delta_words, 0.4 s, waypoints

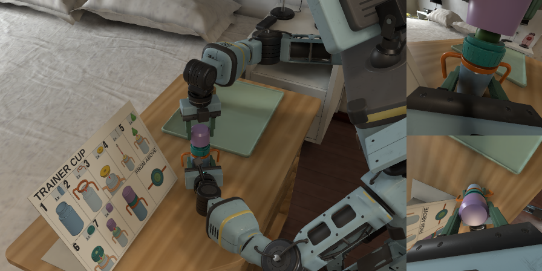R -6 830 1001, 0 100 0, 97 0 24, 58. L -7 948 1010, -12 18 98, 99 0 12, 59. Base. Camera 996, 0 64 77, 100 0 0

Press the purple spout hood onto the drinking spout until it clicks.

R down 14 cw 8 close 10 L down 1 tipaway 0 close 10 B500500500
